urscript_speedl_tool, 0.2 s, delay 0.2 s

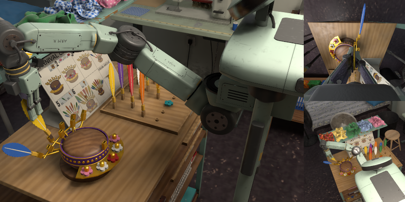R -337 582 812, 6 99 13, -91 0 42, 1. Base. Camera 874, 0 56 83, 100 -1 0

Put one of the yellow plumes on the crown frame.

speedl(in_tool([0.078, 0.009, 0.025, -0.04, -0.23, 0.01]), a=5)
rq_move(255)
set_base([0.000, 0.000, 0.00])
